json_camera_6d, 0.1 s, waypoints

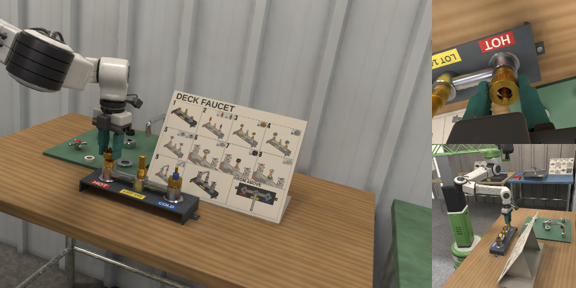R -294 23 1200, -14 92 35, -89 -28 36, 36. Base. Camera 606, 14 -92 -35
{"arm": {"position": [-0.294, 0.023, 1.200], "rotation": [-0.434, 0.262, -0.862, -0.890, -0.277, 0.363], "gripper": 0.036}, "base": [0.000, 0.000, 0.000]}

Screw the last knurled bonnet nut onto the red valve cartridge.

{"arm": {"position": [-0.295, 0.028, 1.203], "rotation": [-0.434, 0.263, -0.862, -0.890, -0.277, 0.363], "gripper": 0.000}, "base": [0.000, 0.000, 0.000]}
